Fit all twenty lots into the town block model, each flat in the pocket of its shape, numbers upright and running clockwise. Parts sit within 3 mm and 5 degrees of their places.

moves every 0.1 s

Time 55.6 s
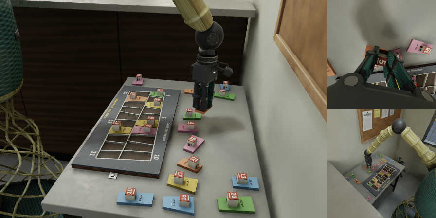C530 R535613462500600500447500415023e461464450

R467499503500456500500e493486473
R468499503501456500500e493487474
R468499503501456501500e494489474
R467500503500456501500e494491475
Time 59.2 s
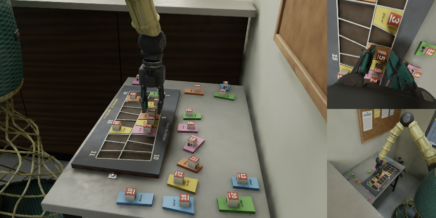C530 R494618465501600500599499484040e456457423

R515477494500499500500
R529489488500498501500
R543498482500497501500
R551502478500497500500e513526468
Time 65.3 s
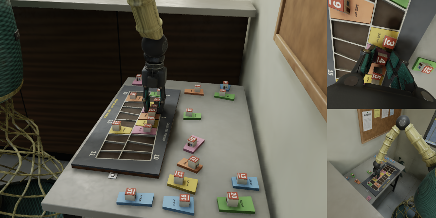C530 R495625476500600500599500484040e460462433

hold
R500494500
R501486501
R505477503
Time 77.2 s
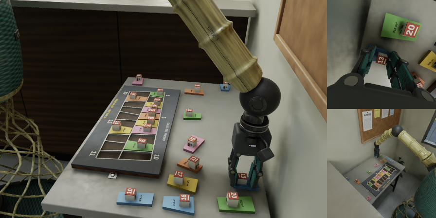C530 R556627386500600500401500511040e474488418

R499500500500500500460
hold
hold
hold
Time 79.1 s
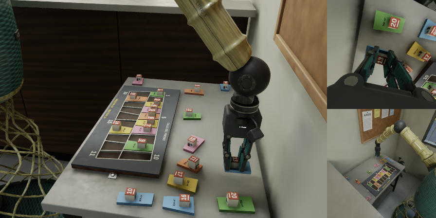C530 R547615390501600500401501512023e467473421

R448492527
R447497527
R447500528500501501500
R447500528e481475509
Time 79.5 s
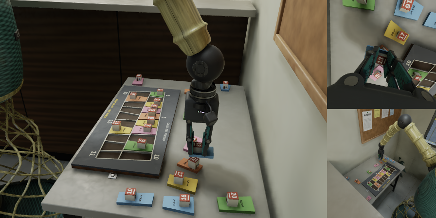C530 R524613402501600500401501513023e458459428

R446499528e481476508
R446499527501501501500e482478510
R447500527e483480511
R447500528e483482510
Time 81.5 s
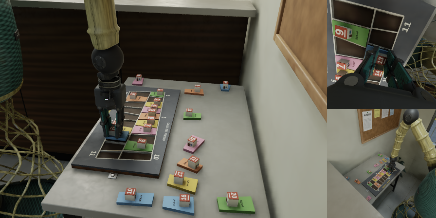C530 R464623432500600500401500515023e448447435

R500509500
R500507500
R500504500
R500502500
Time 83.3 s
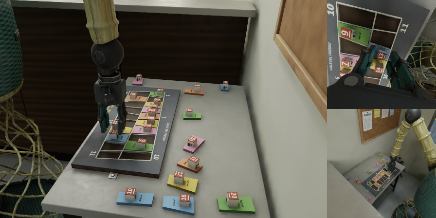C530 R465617431500600500401500516040e442442437

R525487481
R536496471500498500500
R544500465500498500500
R546501463500498500500e514513480
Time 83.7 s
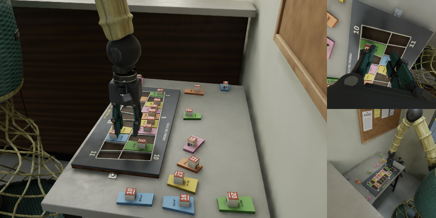C530 R480613420500600501401500513040e443442432

R546501462499498500500e515515479
R546501462499498500500e515516480
R547501462500498499500e515518481
R547502463500498499500e516519481
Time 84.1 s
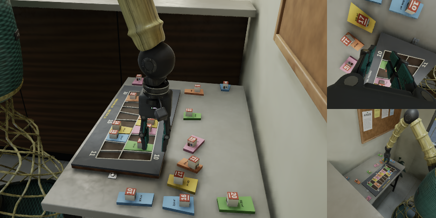C530 R501613403500600501401499510040e450450423

R546501463499497499500e516521480
R546501463499497499500
R546502462
R547501462500498499500
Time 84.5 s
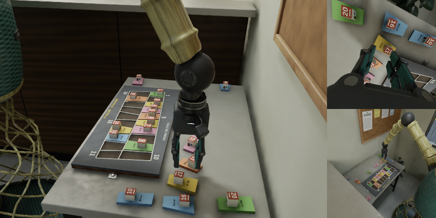C530 R521614386500600500400499507040e457460414

R546501463500497499500
R544501465
R540501469499498499500
R528500478
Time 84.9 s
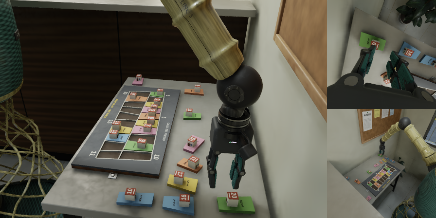C530 R541614371499600500400499503040e464472406

R515500489
R505499497
R501499500
R500499501500500500500
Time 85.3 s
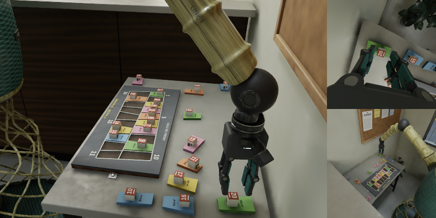C530 R545614367500600500400500503040e465475404

hold
R499500501
hold
hold
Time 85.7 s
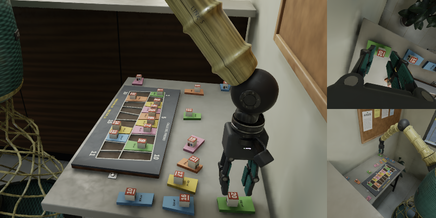C530 R545615367500600500400500503040e465475404

hold
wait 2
R500502501
R500506501
R500513501500501500500
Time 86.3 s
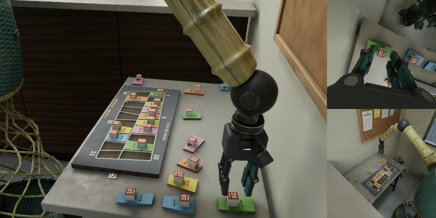C530 R545615368500600500400500503040e466476404

R500518500
R500520500
R499520500
R499514501
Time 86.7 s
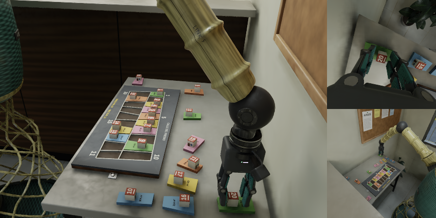C530 R545625367500600500400500503040e469482403

R499507501
R500502500
R500500500
hold
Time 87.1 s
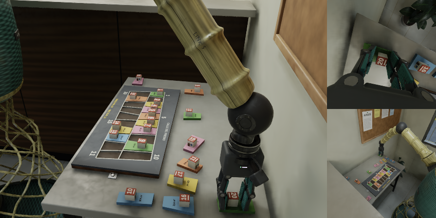C530 R545627367500600500400500503040e470484403

R499499501500500500460
hold
hold
R500500500
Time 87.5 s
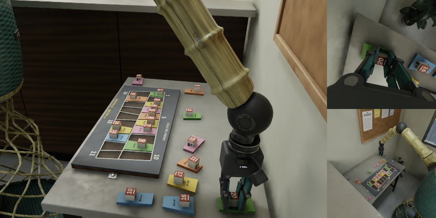C530 R545627368500600500400500503023e469484403

hold
hold
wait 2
Re497499492
Re493498482
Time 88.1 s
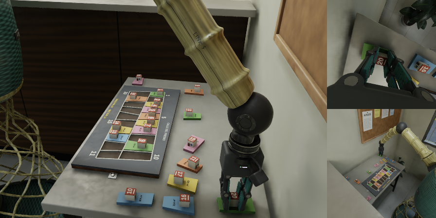C530 R545627367500600500400500503023e469484401

Re491498476
Re490499474
Re490500474
Re490502474
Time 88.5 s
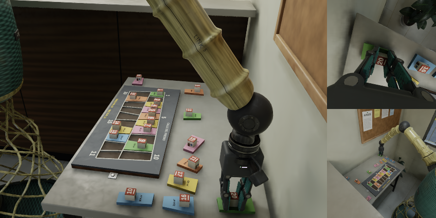C530 R545627367500600500400500503023e465483391

Re490503474
Re490504474
R500498501e490503476
R500493501e492499486
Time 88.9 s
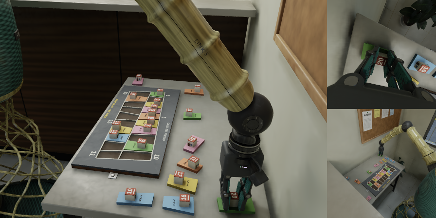C530 R545627367500600500400500503023e461485380

R498485503e493491497
R495475511e491479505
R490468522e489470511
R483473536499501500500e490467520
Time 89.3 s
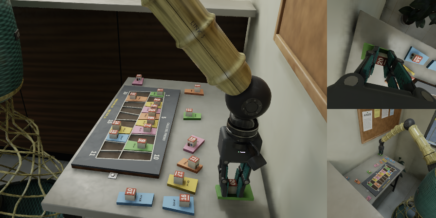C530 R543617372500600500400500503023e457476381

R478483547
R476492553500501501500
R475497554500502501500
R475499553e498481530
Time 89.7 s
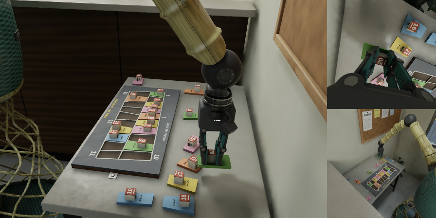C530 R533613394500600499400500506023e455464395

R475499552501501500500e497483529
R475500552501501500500e498484532
R475499554e498485535
R475499554500501501500e498486536
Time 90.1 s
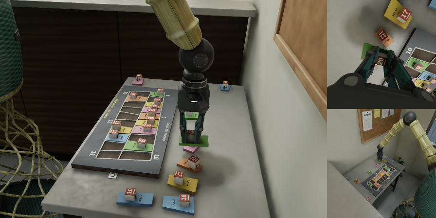C530 R523613414501600500400501507023e454457410

R475499553501502501500
R475499552
R475500552500501500500
R475500553500501500500
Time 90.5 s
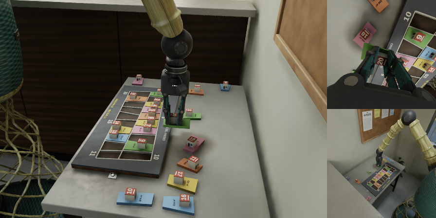C530 R510613440500600500400500509023e452451429

R475499554e493493537
R475499553501502500500e492494536
R475499551e491494538
R476499552e490495538
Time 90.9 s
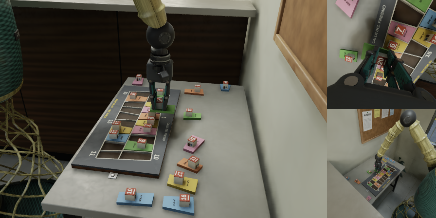C530 R499613463500600500401500512023e448448447

R476499553500501501500e489496539
R475499553500502501500e487497539
R475499552e486498538
R475500552501501500500e487499534
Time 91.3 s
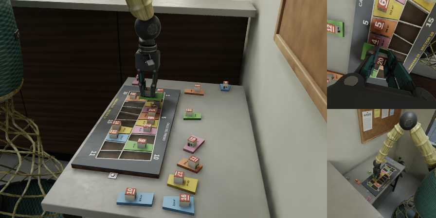C530 R488613486500600499401500513023e442447465

R476500552e487500533
R477502549501501500500e486502534
R480506542e489505531
R487513528500501500500e499511522
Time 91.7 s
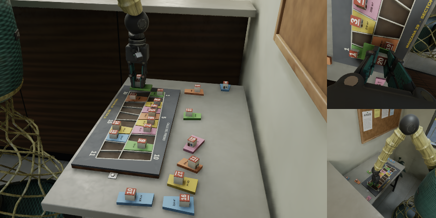C530 R478614507500600500401500515023e436448481

R494519514e507514514
R499517504e509512507
R500510500e506507502
Re503503500
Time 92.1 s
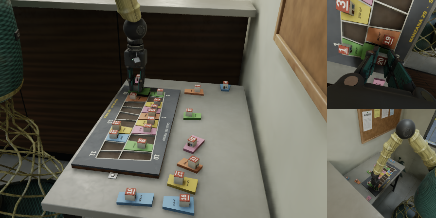C530 R476621511500600500401500516023e439453485

hold
hold
hold
R500500500
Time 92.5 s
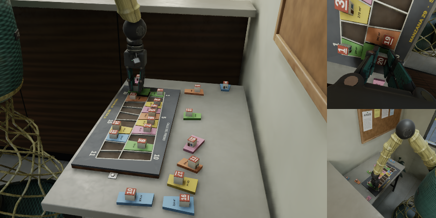C530 R476621511500600500401500516023e439453486

hold
R500500499
hold
hold
R500501500
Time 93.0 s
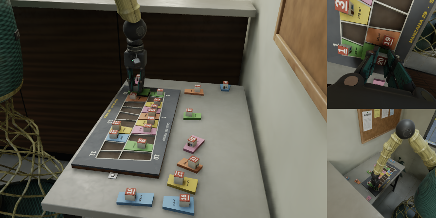C530 R476621511500600500401500516023e439453485

R500503501
R500505501
R500506501
R500506501
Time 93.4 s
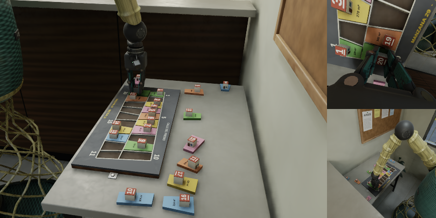C530 R476624511500600500401500516023e440454486

R500506500
R500504500
R500502500
hold
hold
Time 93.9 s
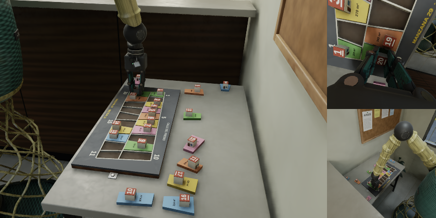C530 R476625511500600500401500516023e441456487

R500502500500500500517
hold
hold
hold
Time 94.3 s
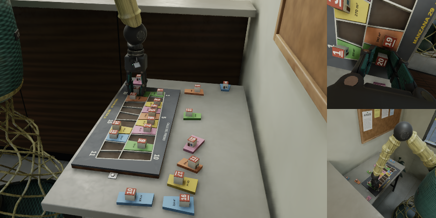C530 R476625511500600500401500516040e441456487

hold
hold
hold
R500493500
R500486500
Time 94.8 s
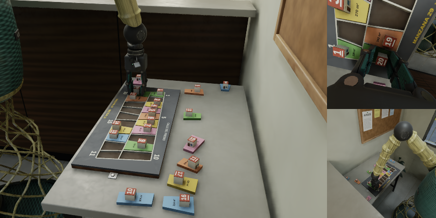C530 R476624511500600500401500516040e440455487

R500477500
R503472501500498500500
R515477503500493500500
R529488506500487500500
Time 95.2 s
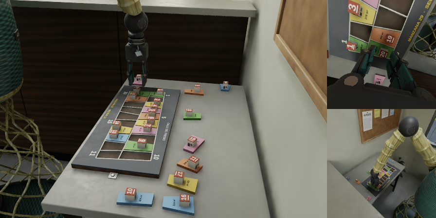C530 R479614512501600500401501511040e436449483

R543497509500481501500
R553501511500477501500e531521479
R556501511501475500500e534525477
R555501511501474499500e532526479
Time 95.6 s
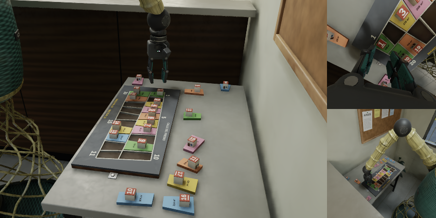C530 R501613516499600500403499478040e448457474

R555501511500474499500e531529481
R556502512500475499500
R556502512501475500500
R555502512501475500500
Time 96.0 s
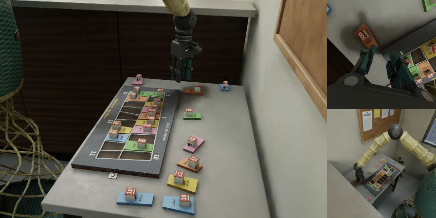C530 R522613521499600500416499446040e462471467

R555501511501475499500
R555501512501474499500e524543492
R555502513500474499500e523548495
R556503512500475499500
